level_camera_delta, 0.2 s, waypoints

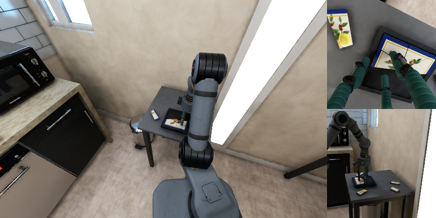R 142 675 512, -5 100 -1, -70 -4 -71, 53. Base. Camera 1548, 0 74 67, 100 0 0

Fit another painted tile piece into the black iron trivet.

R516488513512496497506 B500500500
